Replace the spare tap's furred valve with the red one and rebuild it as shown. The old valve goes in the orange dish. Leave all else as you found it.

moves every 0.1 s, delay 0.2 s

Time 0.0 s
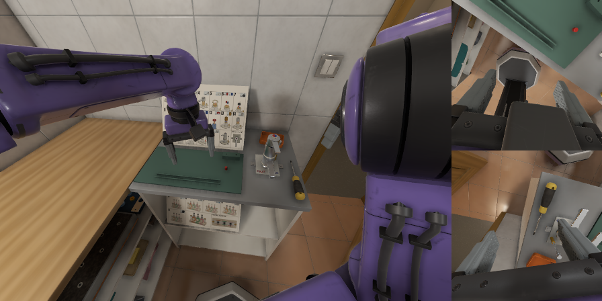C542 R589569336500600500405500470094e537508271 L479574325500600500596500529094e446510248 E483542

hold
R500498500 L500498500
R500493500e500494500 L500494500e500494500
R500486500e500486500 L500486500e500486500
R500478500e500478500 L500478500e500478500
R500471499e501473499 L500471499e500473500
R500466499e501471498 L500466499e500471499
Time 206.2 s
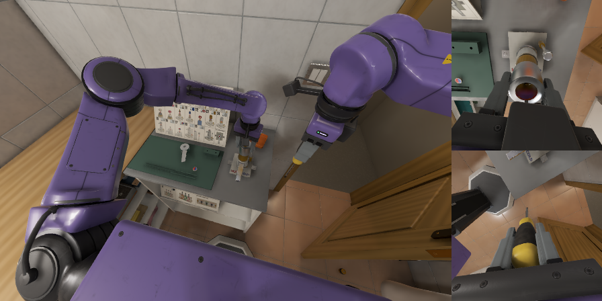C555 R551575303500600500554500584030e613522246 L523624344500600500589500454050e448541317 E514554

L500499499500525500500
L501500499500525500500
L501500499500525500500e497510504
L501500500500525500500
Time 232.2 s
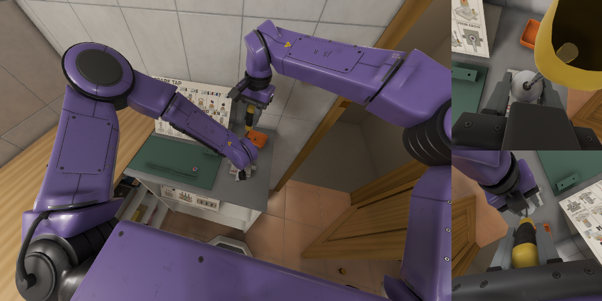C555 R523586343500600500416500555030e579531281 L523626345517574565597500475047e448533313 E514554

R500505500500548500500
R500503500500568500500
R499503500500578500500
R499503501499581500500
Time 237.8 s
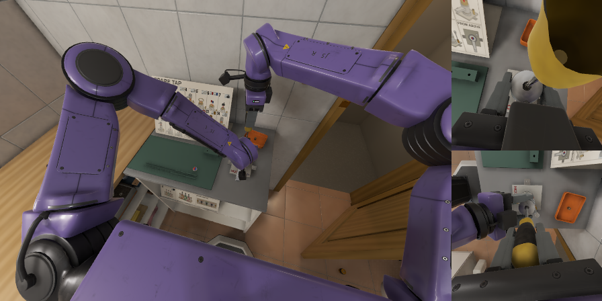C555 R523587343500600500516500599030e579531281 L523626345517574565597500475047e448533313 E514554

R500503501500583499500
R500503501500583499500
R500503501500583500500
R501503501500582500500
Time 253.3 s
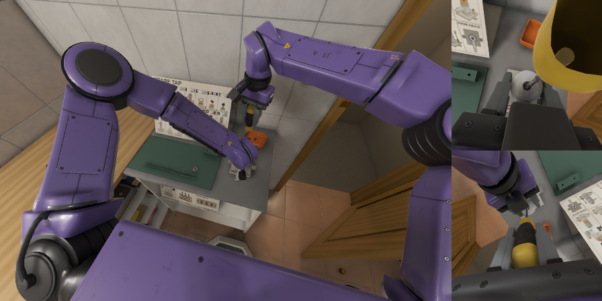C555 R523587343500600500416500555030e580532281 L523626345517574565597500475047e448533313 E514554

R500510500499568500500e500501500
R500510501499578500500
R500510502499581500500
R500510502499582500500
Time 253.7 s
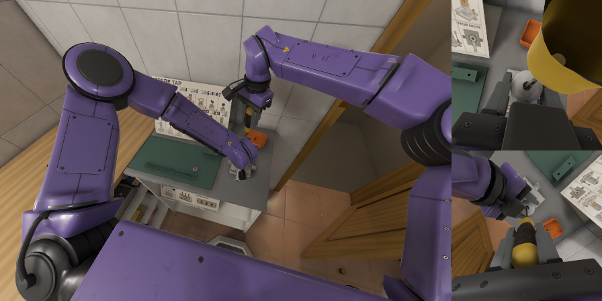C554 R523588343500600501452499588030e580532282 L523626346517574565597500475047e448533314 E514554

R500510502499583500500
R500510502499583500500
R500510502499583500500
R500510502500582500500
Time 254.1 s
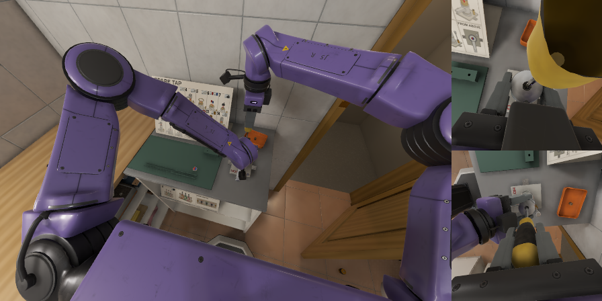C554 R522588344500600500537500593030e579531282 L523626346517574565597500475047e448533314 E514554

R500510501500582500500
R501510501500582500500e500499499
R501510502500582500500
R501510502499582500500
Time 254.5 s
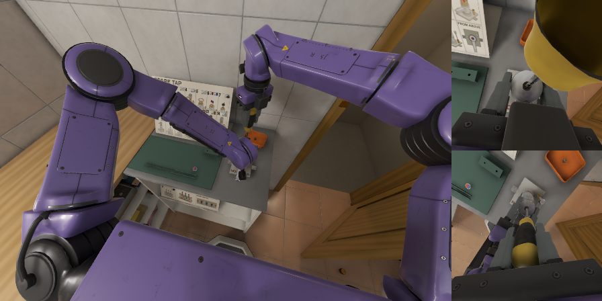C554 R522588344500600500592500540030e579531282 L523626346517574565597500475047e448533314 E514554

R501510502499582500500
R501510502499582500500
R501510501499582500500
R501510501499582499500
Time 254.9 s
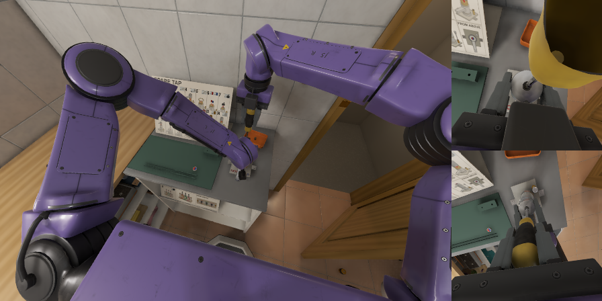C554 R523588344499600500589501454030e578530281 L523625346517574565597500475047e448533314 E514554

R501510500499582499500
R501510500499582499500
R501510500499583499500
R501508500499579500500e498496499
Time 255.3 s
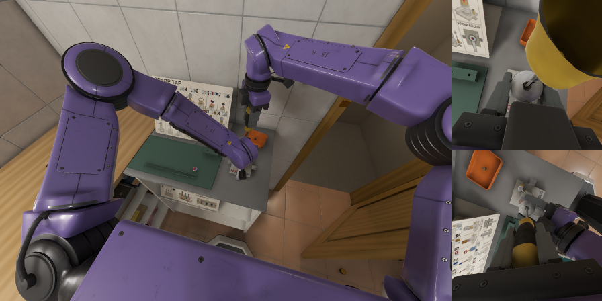C554 R523588344499600500520500402030e578529281 L523625346517574565597500475047e448533314 E514554

R501502500499558500500
R501496500499529499500
R501494501500489499500
R500494501500456499500
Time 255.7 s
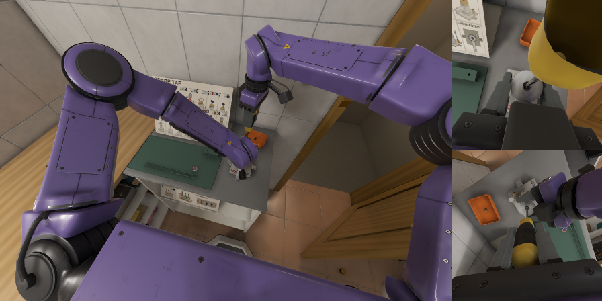C554 R523588343499600500441500419030e578528280 L523626346517574565597500475047e448533314 E514554

R500496501500433500500
R499498500500423500500
R500500501500420500500
R500500500501419500500
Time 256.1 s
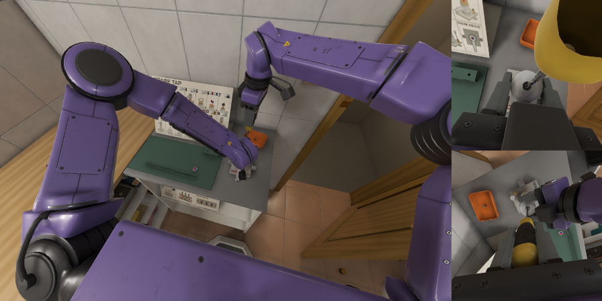C555 R523586343500600500465500406030e577528279 L523626345517574565597500475047e448533313 E514554

R500500500501419500500
R499499500501418500500
R499499500500418500500
R499500500500418500500
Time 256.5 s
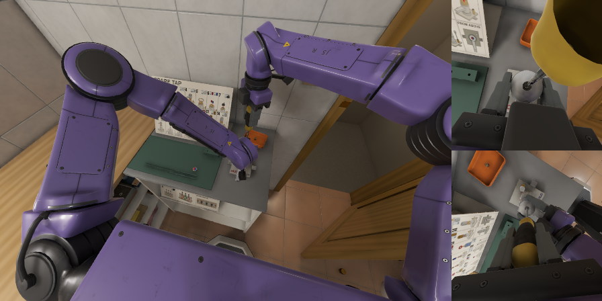C555 R523587344500600500559500419030e578529280 L523626345517574565597500475047e448533313 E514554

R499500499500419500500
R499500499500419500500
R499500499501419500500
R499500499501418500500
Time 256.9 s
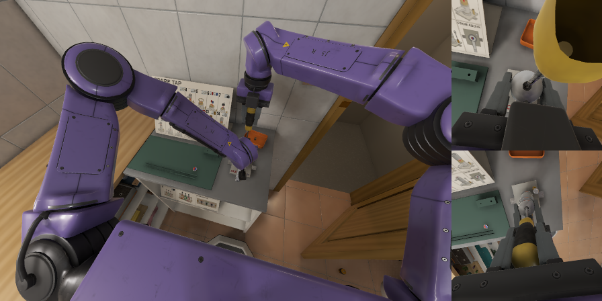C555 R523587344500600500599500484030e578530280 L523626345517574565597500475047e448533313 E514554

R500500499500418500500
R500500499500418500500
R500500499500418500500
R500500499500418500500
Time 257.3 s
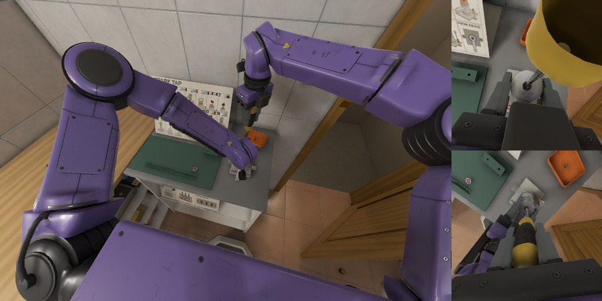C555 R522587343500600501575500566030e579531281 L523626345517574565597500475047e448533313 E514554

R500499499500418500500
R501499499500419500500
R501499499500419500500
R501500499500423500500
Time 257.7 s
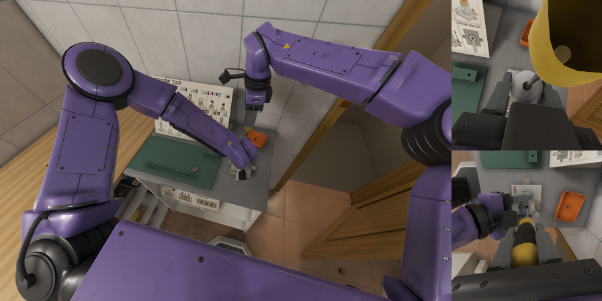C555 R522587343500600500484500599030e579532281 L523626345517574565597500475047e448533313 E514554

R500500499500443500500
R500500499500467500500
hold
hold
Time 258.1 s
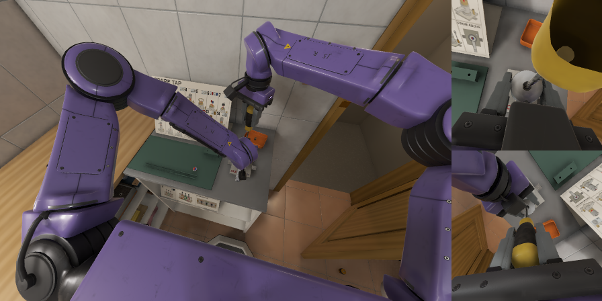C555 R523587343500600500420500560030e580532281 L523626345517574565597500475047e448533313 E514554

hold
hold
R500507500
R500513500500504500500
R500514500500524500500e500503502
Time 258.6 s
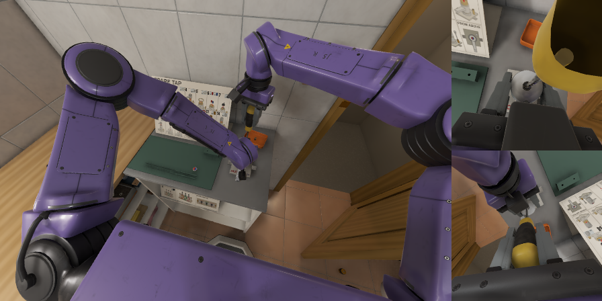C555 R523587343500600500416500555030e580532281 L523626345517574565597500475047e448533313 E514554

R500510500500548500500e499500500
R500510500499568500500
R499510501499578500500
R499510502499582500500
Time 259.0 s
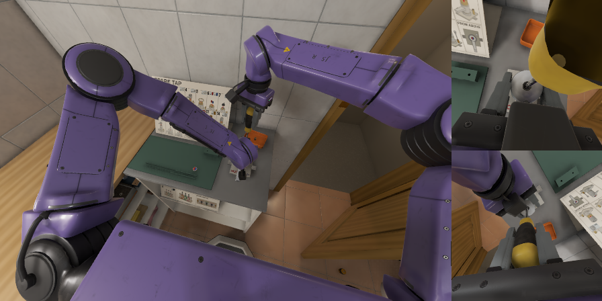C554 R523588343499600501435499576030e580532282 L523626346517574565597500475047e448533314 E514554

R500510502499583500500
R500510502499583500500
R500510502499582500500
R500510502499582500500
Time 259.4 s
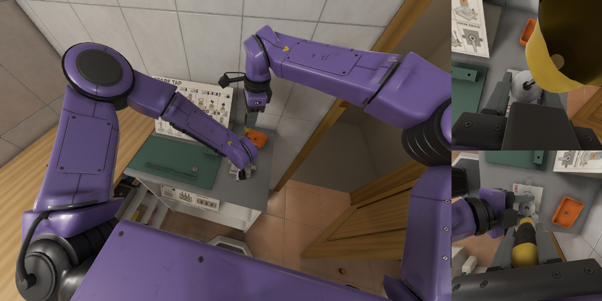C554 R522588343500600501505500600030e579532281 L523626346517574565597500475047e448533314 E514554

R500510501499580500500
R500510501499566500500
R500510501499550500500
R500510501499537500500
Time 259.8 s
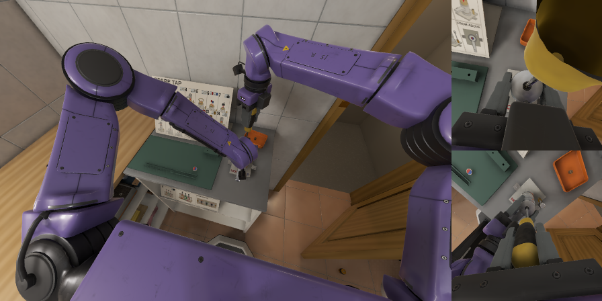C554 R522588344499600500580500560030e579532282 L523626346517574565597500475047e448533314 E514554

R500510501499531500500
R500510501499529499500
R500510501500529499500
R501510501500529500500
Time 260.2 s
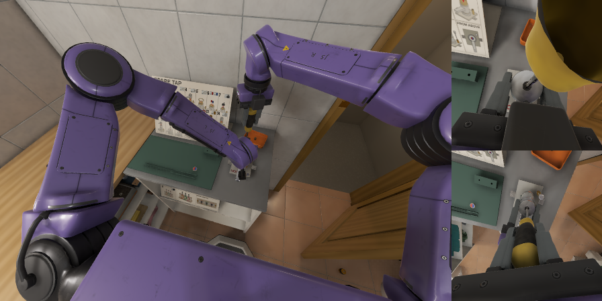C554 R522588344499600500599501515030e579531281 L523626346517574565597500475047e448533314 E514554

R500500501500496500500 L500500501500500500500
hold
hold
hold
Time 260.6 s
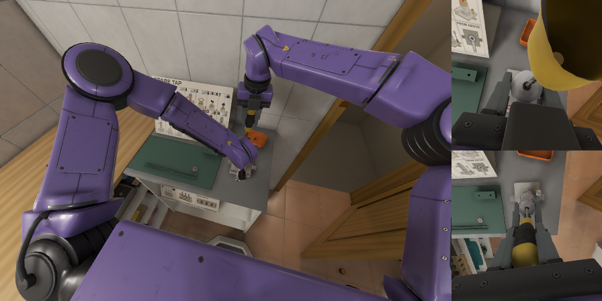C554 R523588344499600501599501490030e579531281 L523626346517574565597500474047e448533314 E514554

hold
R500493500 L500501500500500500515
R500486500 L500499499
R500480500 L498491493
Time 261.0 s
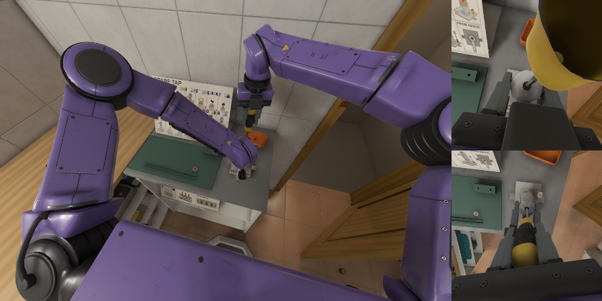C555 R522588344500600500600500504030e579531281 L523625345517574565597500475047e448533313 E514554

R500479500 L496480485
R502481500 L493470477
R506483499500500501500 L491466473
R513483498500502505500 L485470477e479479485
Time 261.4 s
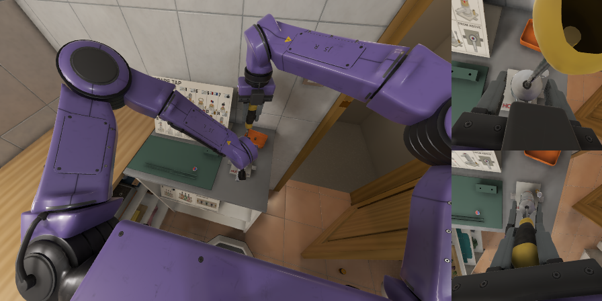C555 R522583344500600500600500504030e578529280 L523623344517574564597500475062e447531312 E514554

R519483495500504511500 L477475485500501500500e468486487
R516485489500506518500 L463475493500510501500e436496487
R508486482500508524500 L451470498500520501500
R495491480501509525500 L449466499499531501500
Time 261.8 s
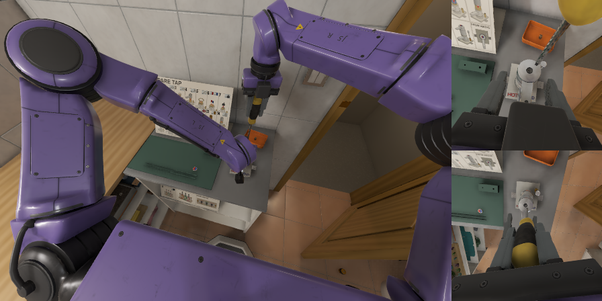C555 R526578343496600500600504503030e581528278 L519614337518574565597500474062e441524307 E514554

R484494479501509524500 L453464499499537500500
R477497481501508523500 L460463499500541500500
R476499484502508523500 L467460500500542499500
R476501487502508523500 L473457501500543499500e435562462
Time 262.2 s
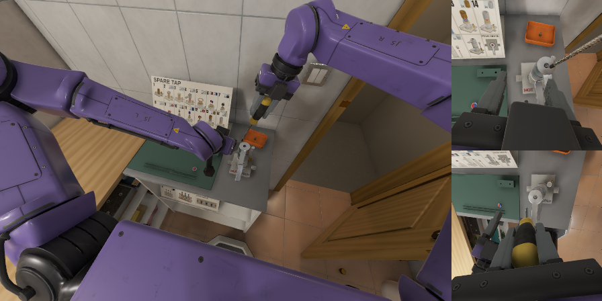C555 R526574338471596503595529494030e597532274 L504604336533575557587500450062e409529299 E514554

R475503489503509524500 L476452502500545499484e457557474
R472503490504509525500 L479442503500550500500e478536488
R470503492505509525500 L483434503500555499500
R478502494504507519500 L496433500500554499500
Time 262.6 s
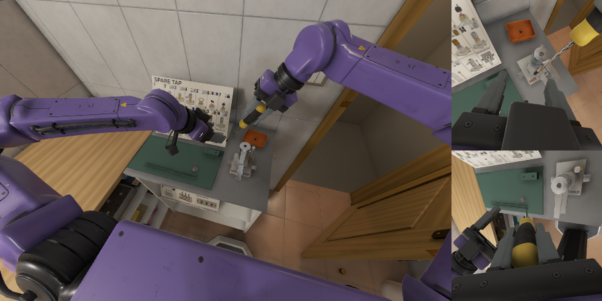C555 R518574333449586509585552487030e607540271 L494591336555575537556500417053e386547286 E514554

R488501497 L510441497500549498500
L522462494500540498500
L526482493500531499500
L520496494499520499500
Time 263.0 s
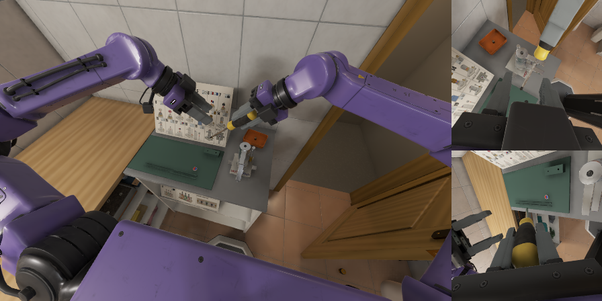C555 R511575331432572517570570483030e614547270 L491572336566575502503500400046e387546288 E514554

hold
hold
hold
hold
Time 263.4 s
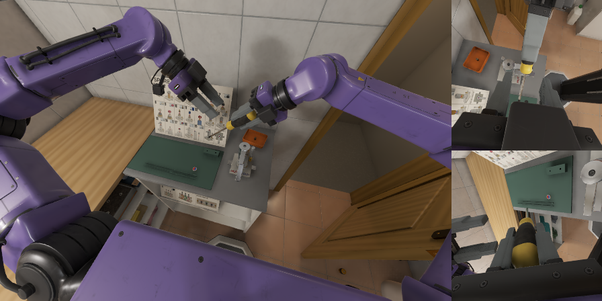C555 R511575331432571517569571483030e613547269 L497567334564575484475500403046e394541295 E514554

L502501500
L507508499
L514516497
L520524495
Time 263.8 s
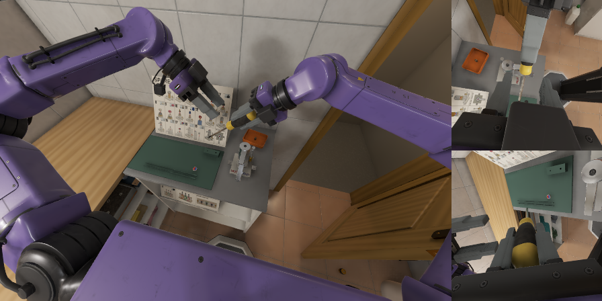C555 R511575331432571517569570483030e613548270 L497567334564575483475500403046e395541295 E514554

L524528493
L525529493
L523526493501499500500
L516518495
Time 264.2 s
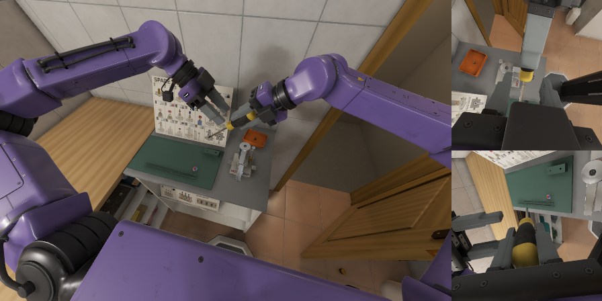C555 R511575331432571517569570483030e613547270 L503574333564575483475500403046e398541298 E514554

L508510497
L502503499500500500500
hold
hold
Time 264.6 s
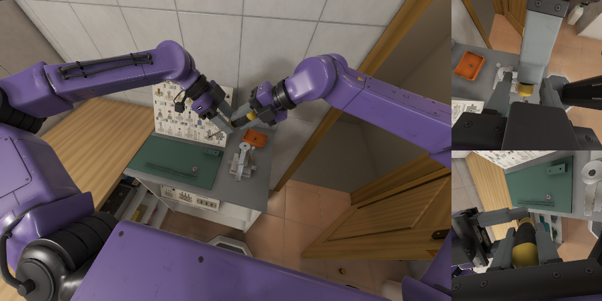C555 R511575331432571517569570483030e613547269 L508580332564575484475500403046e399541300 E514554

L500500500500500500460
L501500500500500500460
L500500499500500500460
L500500499500500500490
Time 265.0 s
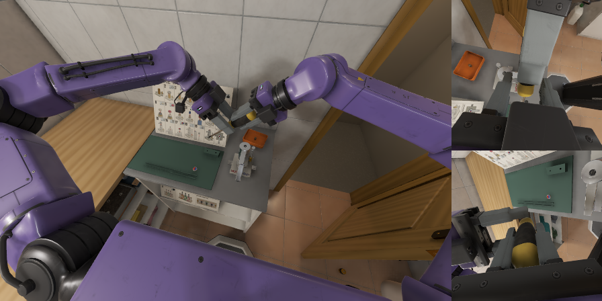C555 R511575331432571517569570483030e613548269 L508580332564575484475500403044e400541300 E514554

L500500499500500500490
L500500500500500500490
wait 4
R500500499500500500525
hold
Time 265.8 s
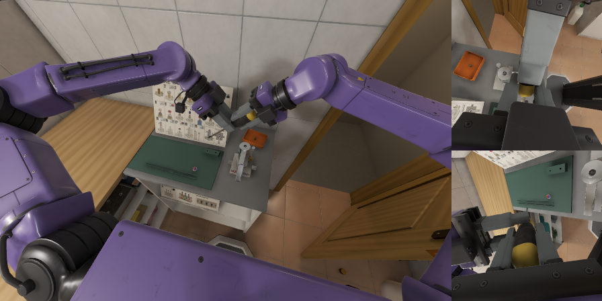C555 R511575331432571517569570483030e613548270 L508580332564575484475500403027e400541300 E514554

hold
R500500500
R504495499
R511488497
R521477494
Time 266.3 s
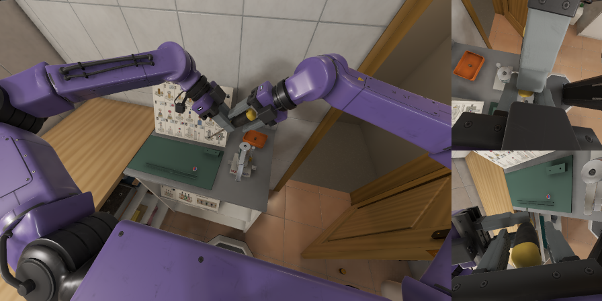C555 R511575331432571517569570483055e613548269 L508580332564575484475500403027e400541300 E514554

R530469491
R539462487500500499500
R546458482499500495500
R551458477497500488500 L504501497501504502500
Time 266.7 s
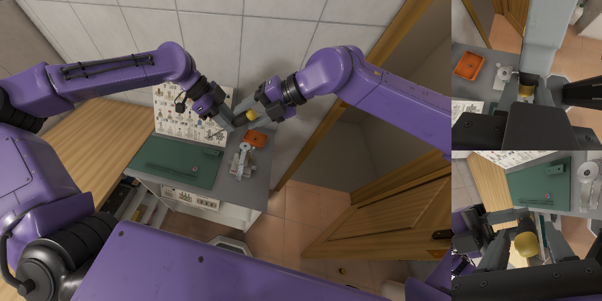C555 R517569329432571517569570483055e617546264 L508580332564575484475500403027e400541300 E514554

R555460472494499478500 L510503493502512505500e518496513
R557463469492499470500 L519513488505526511500
R559465466490500465500 L529526483509541516500
R560465465490500463500 L536540480513552520500
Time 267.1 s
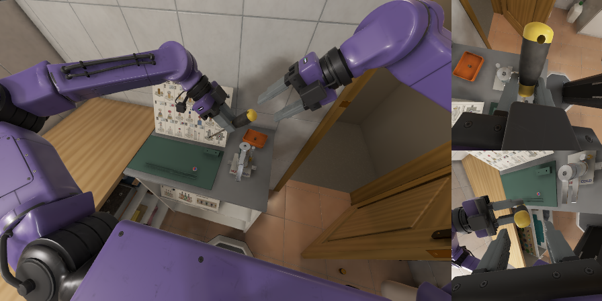C555 R531557324439578516575563482055e620541257 L509581331562576482472500404027e401540301 E514554

R561465463490501462500 L540549479518559520500
R556467465490501465500 L539554481522561518500e590502525
R546472469492501471500 L537557484525562514500e583510518
R531479477494501480500 L534560487527563509500e571519513
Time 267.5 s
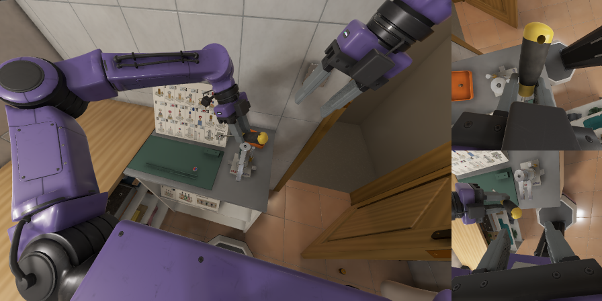C555 R552546312477597506594524477055e613523247 L521593325528590467424500435027e431537314 E514554

R516488487496501488500 L533562491529563504500
L533565492526555501500
L533568492519541498500
L530573492512525498500e534540506
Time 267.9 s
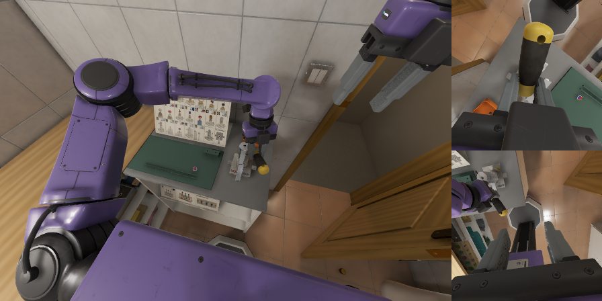C554 R562539305497600501597503475055e610517243 L530609322502598482400500490027e448541317 E514554

L525578492506513498500
L519579493
L513577495
L508567497e517538499
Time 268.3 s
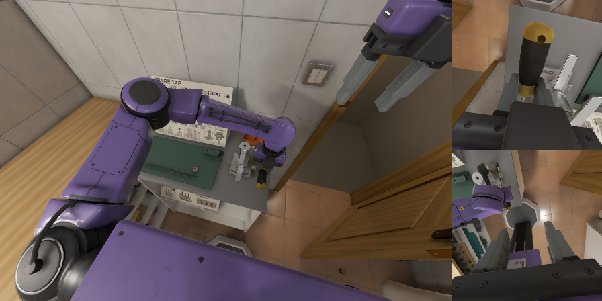C555 R562539305499600500597501475055e608516242 L541635319499600499404499528027e463556319 E514554

L504553499e511532499
L501536500e504524500
hold
L499508500
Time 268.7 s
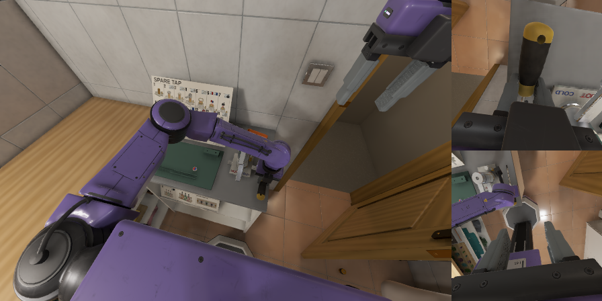C555 R562539305499600500597500475055e608516242 L544654317499600500404499529027e468565319 E514554

hold
hold
hold
hold
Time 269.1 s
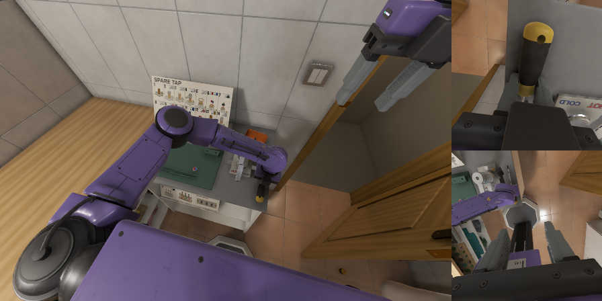C555 R562539305499600500597500475055e609516242 L544659318500600500404500529027e468569319 E514554

L500502500
L500504500
L500506499
L500505499
L500500500
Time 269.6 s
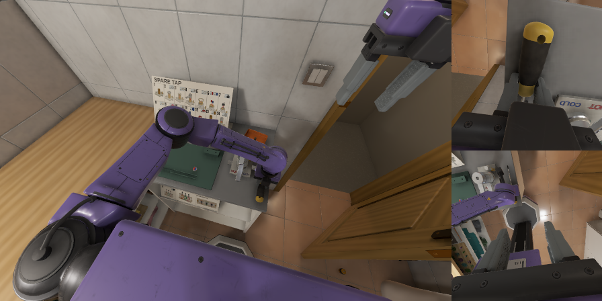C555 R562539305499600500597500475055e609516242 L544660318500600500404500529027e468569319 E514554

hold
hold
hold
hold
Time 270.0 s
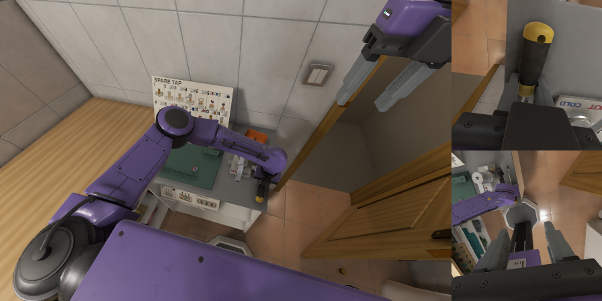C555 R562539305499600500597500475055e609516242 L544660318500600500404500529027e468569319 E514554

hold
L500500500500500500512
hold
hold
